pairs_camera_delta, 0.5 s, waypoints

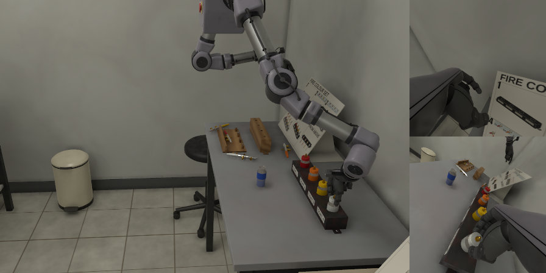R 430 205 1330, -1 91 42, 1 -42 91, 27, tips 15 24 125, 22 66 126, 5 67 125, -11 40 66, -27 38 59. L 430 -291 2023, 37 92 12, -58 33 -74, 28, tips 15 -17 125, 23 -76 126, 5 -43 74, -11 -40 66, -27 -38 59. Base. Camera 826, 1 -91 -42

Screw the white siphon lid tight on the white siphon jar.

R: position x=+0 y=+0 z=+0 grip=-18 thumb thumb_x=+2 thumb_y=+25 thumb_z=-8 index index_x=-1 index_y=-15 index_z=-5 middle middle_x=+0 middle_y=-12 middle_z=-5 ring ring_x=+0 ring_y=+0 ring_z=-3 little little_x=+0 little_y=+0 little_z=-2 | L: grip=-1 thumb thumb_x=+0 thumb_y=+0 thumb_z=+0 index index_x=+0 index_y=+0 index_z=+0 middle middle_x=+0 middle_y=+0 middle_z=-1 ring ring_x=+0 ring_y=+0 ring_z=+0 little little_x=+0 little_y=+0 little_z=+0 | base forward=+0 left=+0 turn_left=+0.0
